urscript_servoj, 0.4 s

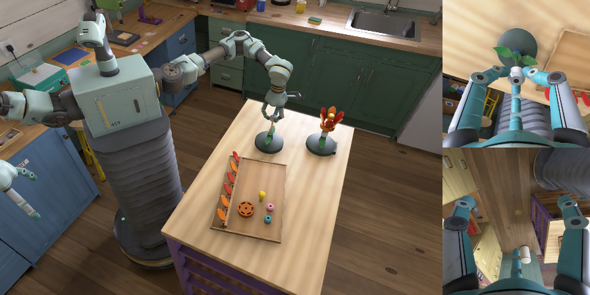R joints -17 128 31 111 -85 103 94, 377 -351 347, 0 0 -100, 0 100 0, 142, tips 0 -82 147, 71 41 147, -71 41 147. L joints 70 107 -69 108 -121 110 -32, 249 599 174, -1 1 -100, 100 2 -1, 23, tips 0 21 146, 17 -10 147, -16 -10 146. Torso joints 405. Base. Camera 995 -51 991, -61 32 -73, 46 89 0
servoj([-0.2949, 2.2335, 0.5404, 1.9402, -1.4846, 1.7926, 1.6345]) # right
rq_move(0) # right
set_thumb([0.000, -0.082, 0.147]) # right
set_index([0.071, 0.041, 0.147]) # right
set_middle([-0.071, 0.041, 0.147]) # right
servoj([1.2266, 1.8642, -1.2031, 1.8812, -2.1040, 1.9256, -0.5670]) # left
rq_move(213) # left
set_thumb([0.000, 0.021, 0.146]) # left
set_index([0.017, -0.010, 0.147]) # left
set_middle([-0.016, -0.010, 0.146]) # left
set_torso([0.405])
set_base([0.000, 0.000, 0.0000])

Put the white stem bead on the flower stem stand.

servoj([1.2355, 1.8514, -1.3959, 1.8880, -2.0557, 1.6867, -0.4480]) # left
rq_move(240) # left
set_thumb([0.000, 0.010, 0.142]) # left
set_index([0.003, -0.001, 0.140]) # left
set_middle([-0.003, -0.003, 0.140]) # left
set_base([0.000, 0.000, 0.0001])
